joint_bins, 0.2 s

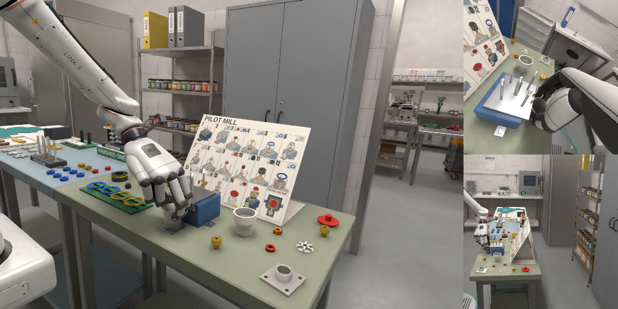R joints 1 -2 138 -68 62 120, 447 -146 56, 17 -3 -98, -14 -99 1, 41, tips 22 34 176, 34 97 178, 9 96 178, -14 60 80, -31 59 72. Torso joints 514. Base. Camera 3 -631 371, 80 55 -25, 57 -82 5

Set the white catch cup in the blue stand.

128 131 129 127 125 132 49 128 128 128 128 128 128 128 128 128 128 128 128 128 128 128 128 128 128 128
